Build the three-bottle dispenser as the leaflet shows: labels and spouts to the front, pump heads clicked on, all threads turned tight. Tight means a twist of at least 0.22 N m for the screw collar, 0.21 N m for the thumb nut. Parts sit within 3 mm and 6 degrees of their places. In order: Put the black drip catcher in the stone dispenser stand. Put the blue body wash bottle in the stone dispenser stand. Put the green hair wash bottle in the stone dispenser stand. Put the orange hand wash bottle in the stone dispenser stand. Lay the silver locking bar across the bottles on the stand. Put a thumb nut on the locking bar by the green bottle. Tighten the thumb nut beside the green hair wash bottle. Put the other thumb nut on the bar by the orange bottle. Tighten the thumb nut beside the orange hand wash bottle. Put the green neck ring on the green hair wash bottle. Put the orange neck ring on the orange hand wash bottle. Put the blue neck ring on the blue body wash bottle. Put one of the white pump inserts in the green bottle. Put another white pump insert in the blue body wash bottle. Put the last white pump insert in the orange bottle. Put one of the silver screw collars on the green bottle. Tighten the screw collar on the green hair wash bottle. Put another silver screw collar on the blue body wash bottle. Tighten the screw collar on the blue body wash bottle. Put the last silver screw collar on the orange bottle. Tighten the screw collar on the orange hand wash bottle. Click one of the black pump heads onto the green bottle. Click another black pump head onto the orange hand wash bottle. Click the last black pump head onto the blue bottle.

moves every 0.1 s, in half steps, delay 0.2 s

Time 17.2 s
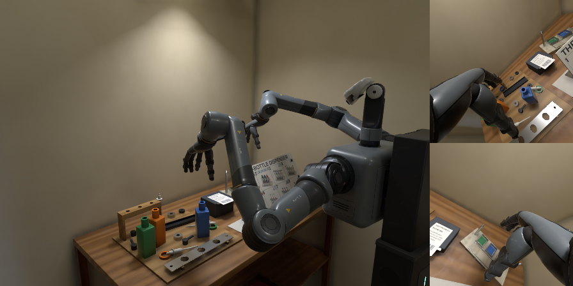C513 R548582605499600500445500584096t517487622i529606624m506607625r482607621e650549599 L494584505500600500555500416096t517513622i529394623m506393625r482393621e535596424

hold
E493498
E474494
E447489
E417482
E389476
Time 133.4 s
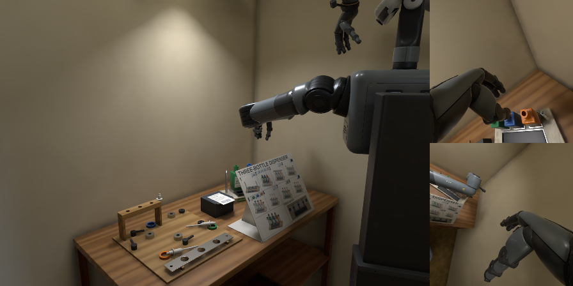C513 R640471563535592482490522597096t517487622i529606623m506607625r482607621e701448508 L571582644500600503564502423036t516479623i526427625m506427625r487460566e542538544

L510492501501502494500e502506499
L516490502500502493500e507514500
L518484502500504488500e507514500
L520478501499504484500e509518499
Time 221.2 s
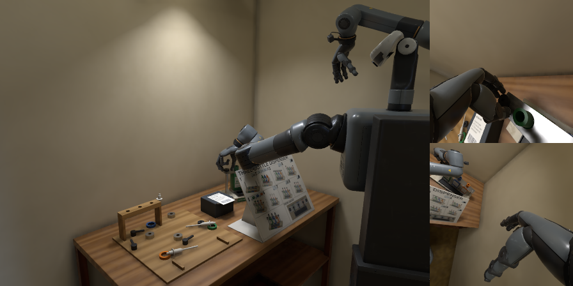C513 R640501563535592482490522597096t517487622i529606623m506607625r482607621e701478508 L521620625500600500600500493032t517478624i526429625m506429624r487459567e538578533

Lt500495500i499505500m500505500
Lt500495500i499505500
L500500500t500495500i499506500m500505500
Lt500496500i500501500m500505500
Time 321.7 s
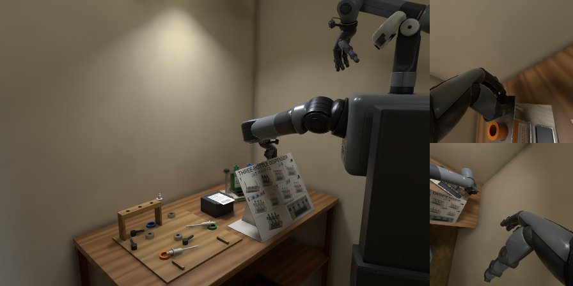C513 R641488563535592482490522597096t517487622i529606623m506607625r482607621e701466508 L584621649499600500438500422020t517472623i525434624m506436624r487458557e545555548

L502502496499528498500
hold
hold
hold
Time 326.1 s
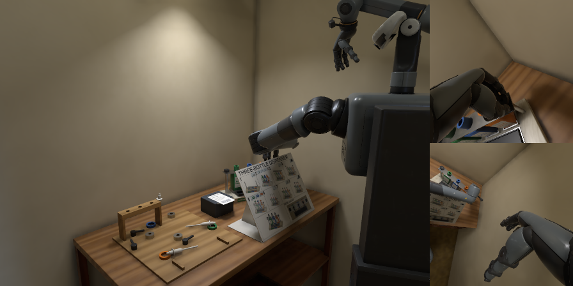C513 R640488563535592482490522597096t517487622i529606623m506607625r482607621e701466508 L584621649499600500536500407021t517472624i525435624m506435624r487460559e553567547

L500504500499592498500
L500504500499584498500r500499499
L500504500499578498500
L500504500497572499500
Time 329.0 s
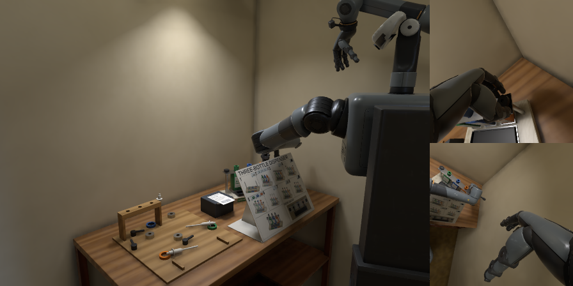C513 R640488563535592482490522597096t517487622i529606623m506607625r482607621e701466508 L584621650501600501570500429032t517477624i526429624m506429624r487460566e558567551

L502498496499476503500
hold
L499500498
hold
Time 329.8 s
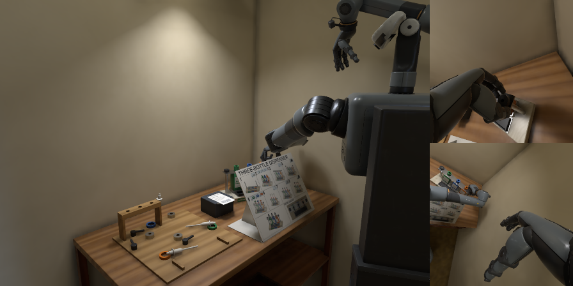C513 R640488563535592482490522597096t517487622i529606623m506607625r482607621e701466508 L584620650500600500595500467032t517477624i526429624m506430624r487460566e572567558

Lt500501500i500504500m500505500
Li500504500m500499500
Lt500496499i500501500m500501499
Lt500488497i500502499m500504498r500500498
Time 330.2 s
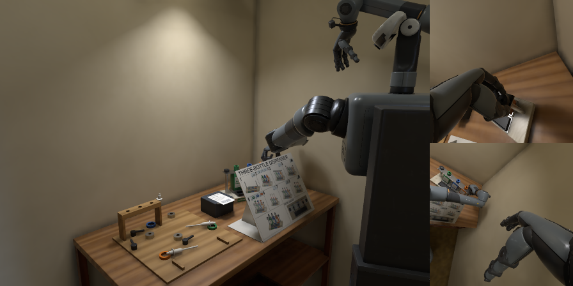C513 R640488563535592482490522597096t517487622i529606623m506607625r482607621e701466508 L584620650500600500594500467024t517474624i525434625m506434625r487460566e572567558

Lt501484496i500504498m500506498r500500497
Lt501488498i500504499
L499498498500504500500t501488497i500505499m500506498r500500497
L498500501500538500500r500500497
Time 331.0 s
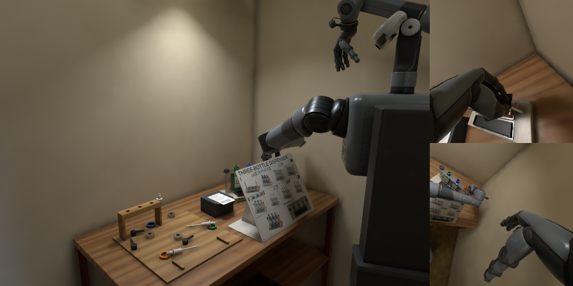C513 R641488563535592482490522597096t517487622i529606623m506607625r482607621e701466508 L584620650500600500575500434021t518472623i525435624m506435624r487460561e563568554

L498502501497600499500
L498502501497598499500
L497502502499594498500r500499499
L497502502499588498500
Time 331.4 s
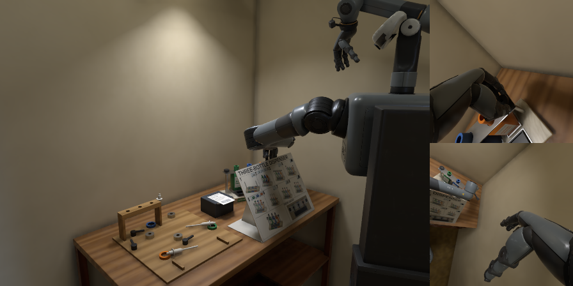C513 R641488563535592482490522597096t517487622i529606623m506607625r482607621e701466508 L584620649499600499510499401021t518472624i525436624m506435624r487459557e547562546

L497504502499578498500
L498504501499572498500
L498504501499568498500
L498504501499566498500
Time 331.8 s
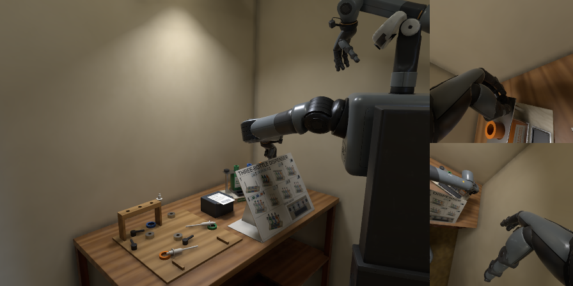C513 R641488562535592483490522597096t517487622i529606623m506607625r482607621e701466508 L584620649500600500450500414020t518472624i525435624m506435624r487458557e543554546

L500502500499562498500
L502502499500542500500
L503502501498518501500
Lt499482495r500499500
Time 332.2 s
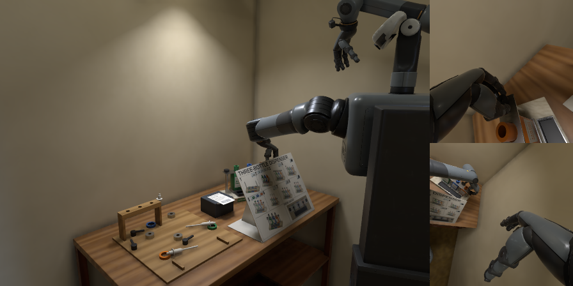C513 R641488563535592482490522597096t517487622i529606623m506607625r482607621e701466508 L584620649500600501416500445020t518472624i525435624m506435624r487458557e550554552

hold
Lt499485496i500506499m500506498
Lt500494498i500502499m500503499
Lt501500500i500499500m500500499r500501500
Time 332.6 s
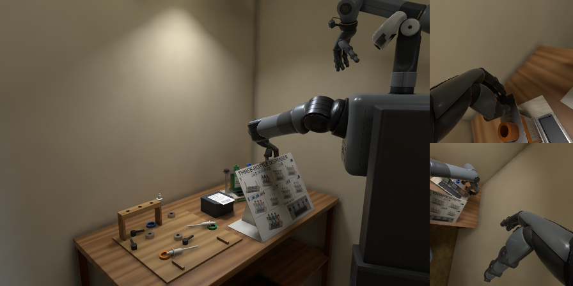C513 R640488563535592482490522597096t517487622i529606623m506607625r482607621e701466508 L584620649500600500414500449021t517472624i525436624m506435624r486457557e552555554

Lt501501500m500499500
L500502500500496500500t501501500i500498500m500498500
L498502501500476500500t500502500i500497500m500498500
L498500501500452500500t500503500i500496500m500496500
L498500501502440499500t500503500m500497500
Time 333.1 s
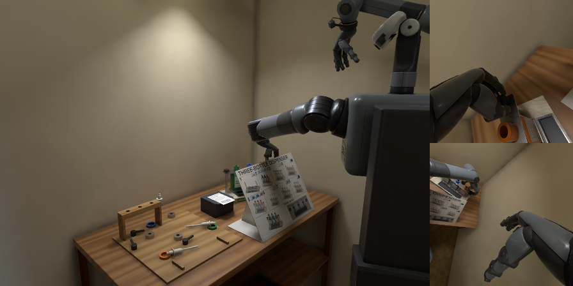C513 R641488563535592482490522597096t517487622i529606623m506607625r482607621e701466508 L584621649500600500416499446025t518475624i525434624m506433624r487458557e552555554

L500498500503436501500r500501502
L502498499503430501500i500499501r500501505e477508475
L503498501502424499500t499500500m500499501r500502506
L504500502502416499500i500499500r500501506
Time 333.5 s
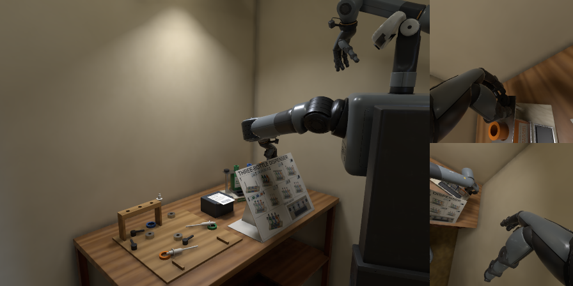C513 R640488563535592482490522597096t517487622i529606623m506607625r482607621e701466508 L584620650499600499448499414031t518478624i526430624m506430624r487459558e544553548

L502500503503410501500r500500505
L500500500503406501500
L500498500503400501500r500500502
L501498502503400501500
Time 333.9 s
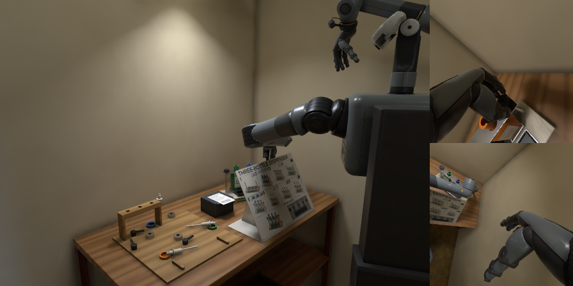C513 R640488563535592482490522597096t517487622i529606623m506607625r482607621e701466508 L584620650500600499510499400032t517478624i526429625m506429625r487460565e545559545

L500498500500402500500
L502498499498400501500
L502498499499404503500
L502498496499436503500
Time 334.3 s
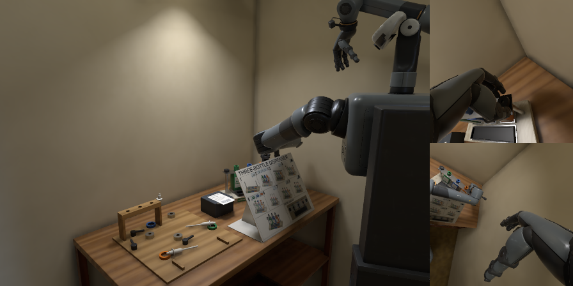C513 R640488563535592482490522597096t517487622i529606623m506607625r482607621e701466508 L584620650501600501575500434032t517478624i526429625m506429625r487460567e558567551

L502500496498474501500
hold
hold
hold
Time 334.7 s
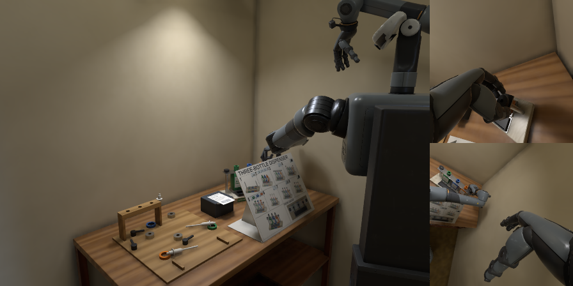C513 R641488563535592482490522597096t517487622i529606623m506607625r482607621e701466508 L584620650500600501594500467032t517478624i526429625m506429625r487460567e572568557

hold
Lt500495500i500504500m500505500
Lt500494500i500505500
Lm500505500
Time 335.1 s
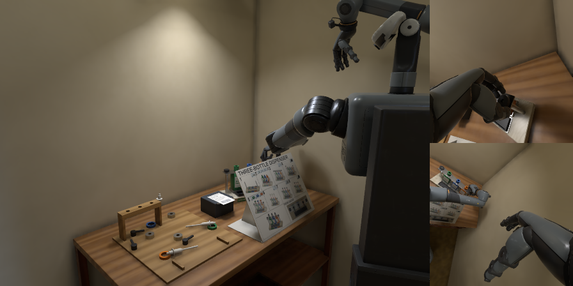C513 R640488563535592482490522597096t517487622i529606623m506607625r482607621e701466508 L584620650500600500594500467032t517478624i526429625m506429625r487460567e573568558

Lt500500499i500505500m500506500
Lt500501500i500505500m500501500
Lt500497499i500501500m500502499
Lt501488498i500502499m500504498r500500498
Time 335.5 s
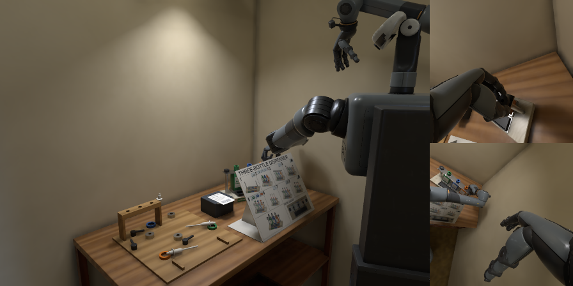C513 R640488563535592482490522597096t517487622i529606623m506607625r482607621e701466508 L584620650500600500594500467024t517475624i525435625m506435625r487460567e573568558

Lt501482495i500505498m500507497r500500497
L499500498500516500500t501486497m500506498r500500497e478498495
L498500501500554500500m500507498r500500497
L498500501500584500500t501486496i500506498m500508497r500500497
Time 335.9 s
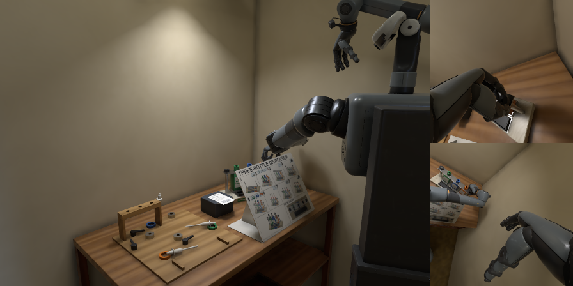C513 R641488563535592482490522597096t517487622i529606623m506607625r482607621e701466508 L584620650500600500594500465021t517472623i525435624m506435625r487460564e573568558

L498500501499596498500t501484496i499507498m500508497r500500497e410486456
L498502501497598499500t501482495m500509497r500500497
L498502501498600501500t501481494
L498502501500598500500r500499497
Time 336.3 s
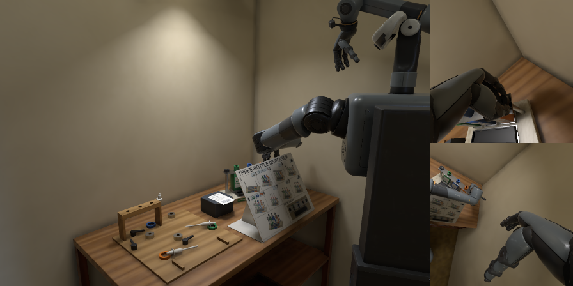C513 R640488563535592482490522597096t517487622i529606623m506607625r482607621e701466508 L584620650500600500556500417021t517473624i525436624m506436625r487460561e557567551

L498502501499596498500t501481495e456458483
L497502502499592498500
L497504502499584498500r500499499
L497504502499578498500
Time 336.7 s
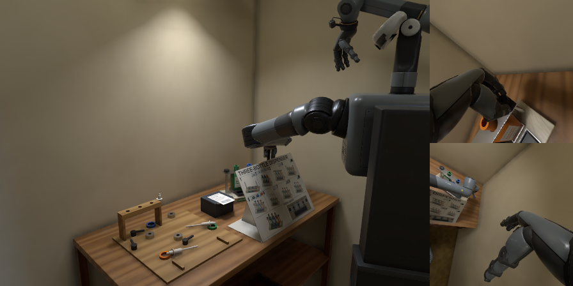C513 R641488562535592482490522597096t517487622i529606623m506607625r482607621e701466508 L584620649499600499486499401021t517473623i525436624m506436625r487459557e545560545

L498504501499572498500
L498504501499568498500
L498504501497566499500
L500504500497556499500
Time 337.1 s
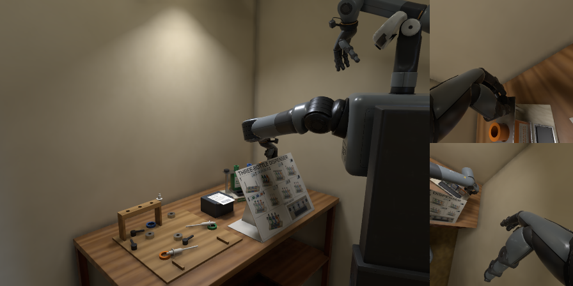C513 R641488562535592483490522597096t517487622i529606623m506607625r482607621e701466508 L584620649500600500435500424020t518473624i525436624m506436625r487458557e545554548

L503504501499534498500
hold
hold
hold
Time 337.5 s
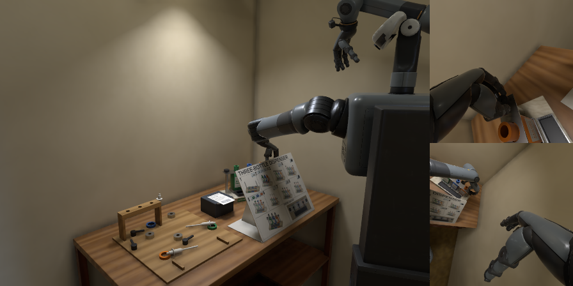C513 R641488563535592482490522597096t517487622i529606623m506607625r482607621e701466508 L584620649500600500414500449020t518473624i525436624m506436625r487458557e552555554

Lt500488497i500505499m500506498
Lt500497500i500501500m500501500
L500502500500498500500t500501500i500499500m500499500
L500504500500494500500t500501500i500498500m500498500
L498504501500472500500t500501500i500498500m500498500
L499502503501450502500t500502500i500497500m500497500
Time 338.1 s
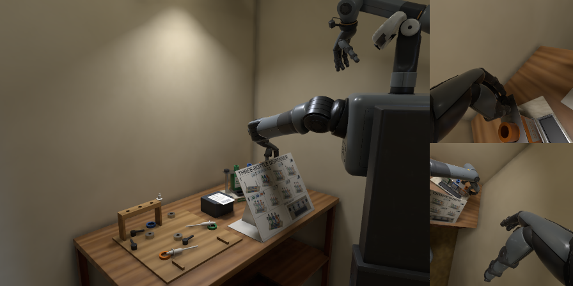C513 R640488563535592482490522597096t517487622i529606623m506607625r482607621e701466508 L584620649500600500414500448023t518474624i525435624m506435625r487458557e552555554

L500500500501438502500t500504500i500495500m500495500r500501502
L500498500500434500500t500503500i500495500r500501505
L503498501502430499500t500501499i500498500r500500506e482514476
L503500501502424499500r500501506
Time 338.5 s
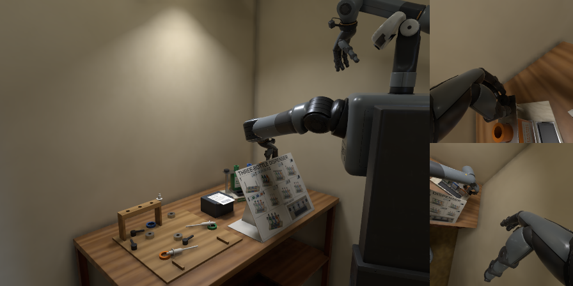C513 R640488563535592482490522597096t517487622i529606623m506607625r482607621e701466508 L584620650499600500435499424029t517477624i526431624m506431625r487458557e546554549

L503500501502414499500r500501505
L501498502503408501500t499500500
L501498502503404501500r500500502
L500500500503400501500
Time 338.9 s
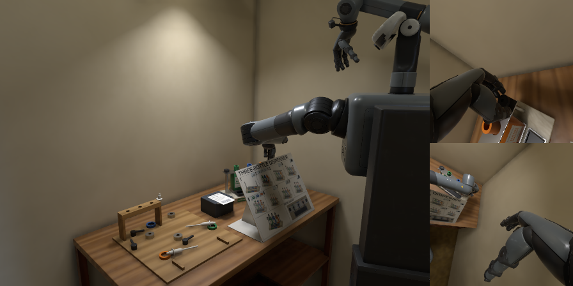C513 R640488563535592482490522597096t517487622i529606623m506607625r482607621e701466508 L584620649500600499488499401033t518478623i526429624m506429625r487460565e544558545

L500498500501402502500
L502498499501402502500
L502498499501402502500
L502500499498408501500
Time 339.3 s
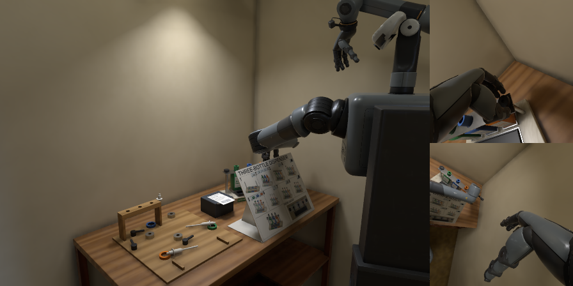C513 R640488563535592482490522597096t517487622i529606623m506607625r482607621e701466508 L584620650501600500557500418033t517478623i526429624m506429625r487460566e555566549

L502500496498444501500
L502500496498480501500
L500500496498496501500
hold
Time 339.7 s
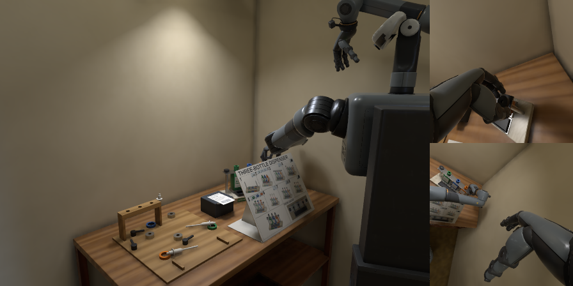C513 R641488563535592482490522597096t517487622i529606623m506607625r482607621e701466508 L584620650500600501594500465033t517478623i526429624m506429625r487460567e572568557

Lt500498500i500502500m500504499
Lt500496500i500504500m500506499
Lt500496500m500505500
Lt500496500i500504500m500504500
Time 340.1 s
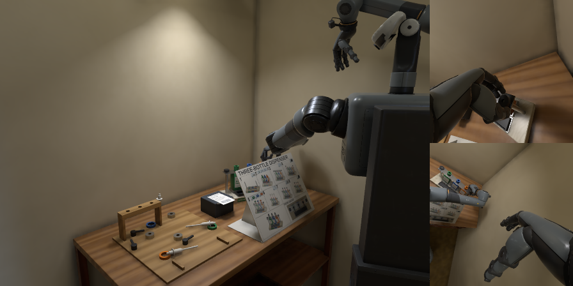C513 R640488563535592482490522597096t517487622i529606623m506607625r482607621e701466508 L584620650500600500594500467032t517478623i526430624m506429625r487460567e573568557

Lt500501500i500504500m500504500
Li500502500m500499500
Lt501493499m500503499r500500499
Lt501485497i500504499m500505498r500500497
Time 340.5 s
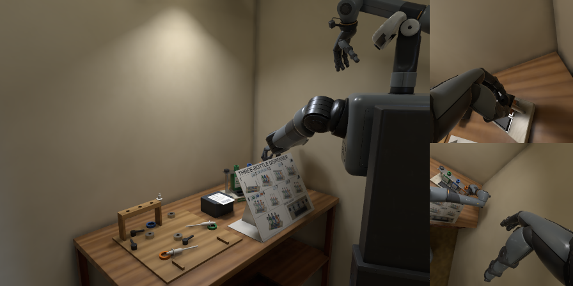C513 R641488563535592482490522597096t517487622i529606623m506607625r482607621e701466508 L584620650500600500594500467024t516475624i525434625m506435625r487460567e573568557

L500500500500506500500t501487497i500505498m500506498
L498500501500540500500t501487497i499507498m500507498r500500497e452498481
L499500503500578500500r500500497
L499500503499596498500t502485496i499508498m500508497r500500497
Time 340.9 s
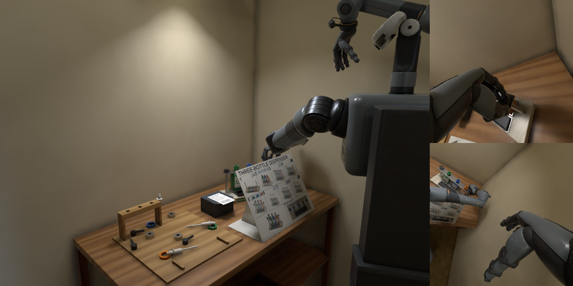C513 R641488563535592482490522597096t517487622i529606623m506607625r482607621e701466508 L584620650500600500594500465022t516473623i525434624m506435624r487460564e572569557

L498502501499600498500t502483496m500508497r500500497
L499502503500598500500t502481495i499508498m500508497r500500497e424472463
L499502503498598501500
L501502502497598499500r500499498
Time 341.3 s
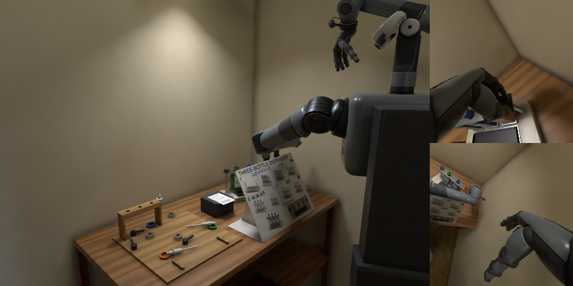C513 R640488562535592483490522597096t517487622i529606623m506607625r482607621e701466508 L584620649500600500553500415021t517474623i525435624m506437624r487460560e554567549

L501504502499594498500
L498504501501586497500
L498504501499580498500r500499499
L500504500497574499500
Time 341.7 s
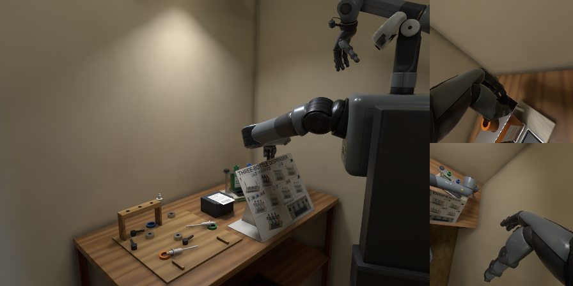C513 R640488563535592482490522597096t517487622i529606623m506607625r482607621e701466508 L584620649499600500483499401021t517473624i525435624m506437624r487459558e544559545

L500504500497568499500
L502504499499566498500
L502504499499562498500
L503504498499540498500
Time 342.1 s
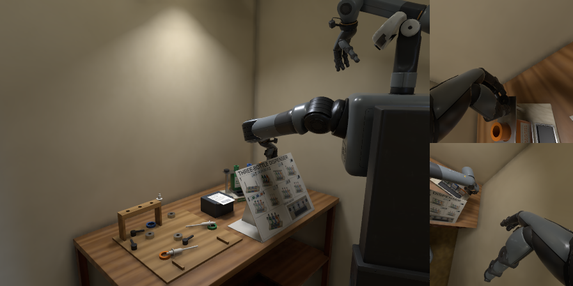C513 R641488563535592482490522597096t517487622i529606623m506607625r482607621e701466508 L584620650499600500433499426021t517473624i525435624m506437624r487458557e546555549

L503504498497516499500
hold
hold
L503504498500498500500t501485496i499507498m500506498
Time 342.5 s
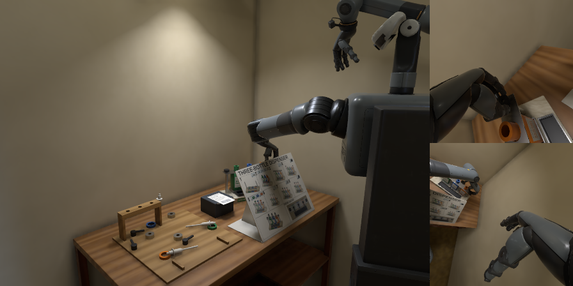C513 R640488563535592482490522597096t517487622i529606623m506607625r482607621e701466508 L584620650500600500414500449021t517473624i525435624m506437624r487458557e552555554

Lt500494499i500503499m500502499
Lt500501500i500499500m500499500
L502504499498494501500t500501500i500499500m500499500
L500504500498472501500t500501500i500498500m500498500
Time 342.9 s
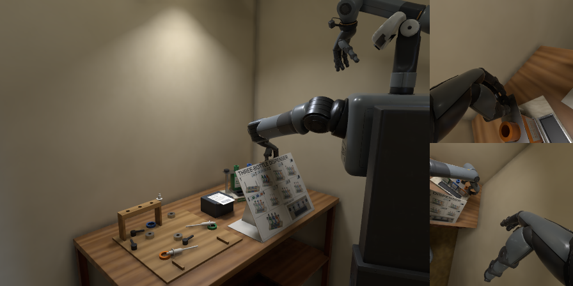C513 R640488563535592482490522597096t517487622i529606623m506607625r482607621e701466508 L584620650500600501414500449021t517474624i525435624m506437624r487458557e552555554

L500502500500448500500t500501500i500497500m500498500
L500500500503438501500t501503500i500496500m500496500
L500498500503434501500t501504500
L501498502502430499500t500502500m500496500r500501502
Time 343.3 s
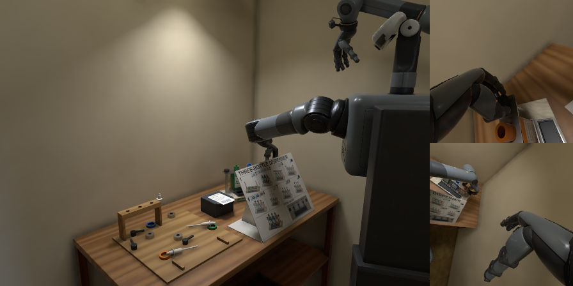C513 R641488563535592482490522597096t517487622i529606623m506607625r482607621e701466508 L584620650500600499427499432026t516476624i525432624m506434624r487458557e548555550

L501500502502426499500i500499500r500501505
L504500502503418501500t500499500r500501505
L503500501503410501500m500499500r500501506
L501498502503406501500r500501505
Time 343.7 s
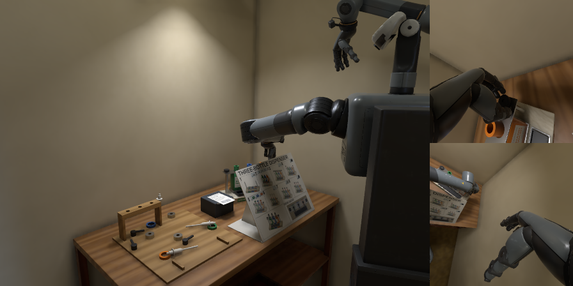C513 R640488563535592482490522597096t517487622i529606623m506607625r482607621e701466508 L584620650500600499470499404033t517479624i526430624m506430624r487459559e543555545

L501498502503402501500e551532527
L501498502503400501500r500500502
L500498500500402500500
L502498499498400501500
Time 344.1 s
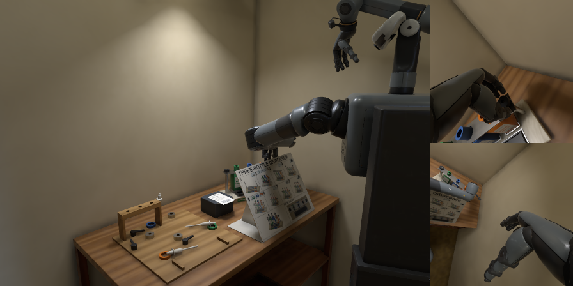C513 R640488563535592482490522597096t517487622i529606623m506607625r482607621e701466508 L584620650501600500539500408033t517478624i526429624m506429624r487460566e550563548

L501498497499406503500
L502500496499440503500
L502500496498478501500
hold
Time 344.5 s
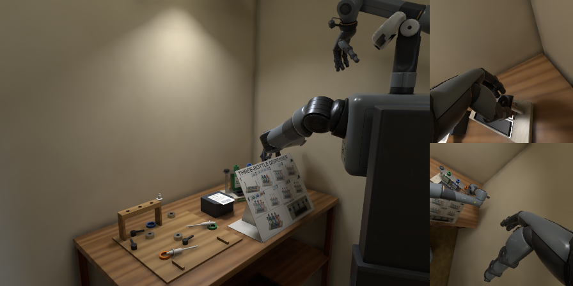C513 R641488563535592482490522597096t517487622i529606623m506607625r482607621e701466508 L584620650501600501591500458033t517478624i526429624m506429624r487460566e568567557

hold
hold
hold
Lt500494500i500504500m500505500
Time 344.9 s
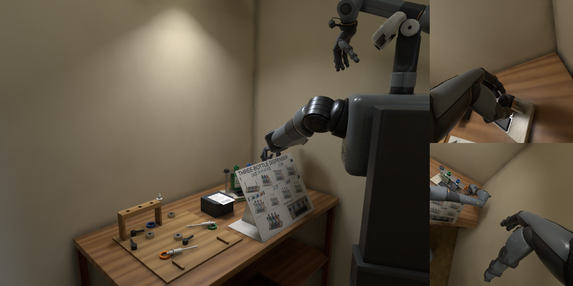C513 R640488563535592482490522597096t517487622i529606623m506607625r482607621e701466508 L584620650500600500594500467033t517478624i526429624m506429624r487460566e572567558

hold
Lt500494500i500504500m500505500
Lt500500499i500504500m500505500
Li500502500m500502500
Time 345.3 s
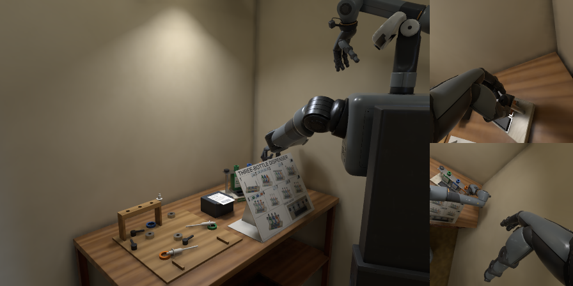C513 R641488563535592482490522597096t517487622i529606623m506607625r482607621e701466508 L584620650500600500594500467026t517475624i525432624m506433624r487460566e572567558

Lt500492498i500502499m500502499
Lt501484497i500504499m500504498r500500497
Lt502479495i499507498m500507497
L498500501500518500500r500500497
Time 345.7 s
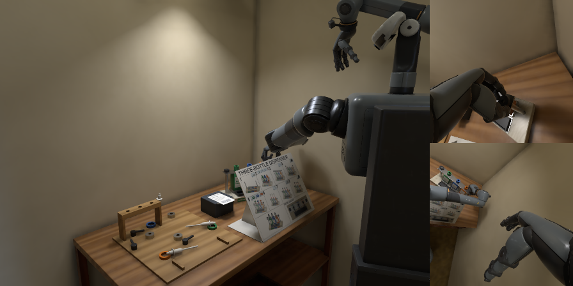C513 R640488563535592482490522597096t517487622i529606623m506607625r482607621e701466508 L584620650500600500594500467024t517475623i525434624m506435625r487460566e572567558

L497500502500556500500i499509498m500508497r500500497e436496475
L497500502500586500500r500500497
L497502502499598498500r500500497
L498502504499602498500r500500497
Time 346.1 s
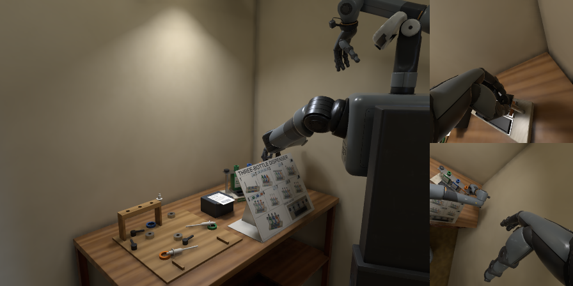C513 R641488563535592482490522597096t517487622i529606623m506607625r482607621e701466508 L584620650500600500586500449021t516472623i525434624m506435624r487460563e565567555

L498502504498602501500e431464466
L498504504498598501500r500499498
L499504503499596498500
L499504503499592498500
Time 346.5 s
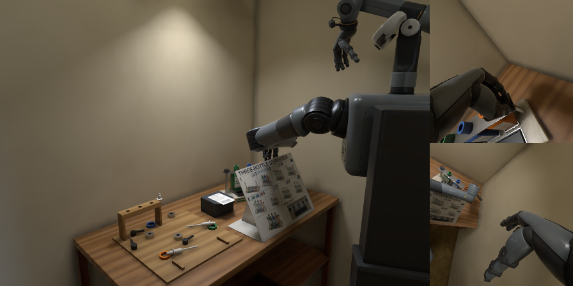C513 R640488562535592483490522597096t517487622i529606623m506607625r482607621e701466508 L584620649500600499528500404021t517472624i525434625m506436624r487460559e548562547

L499504503499584498500r500499499
L498504501499576498500
L498504501499570498500
L501504502499568498500
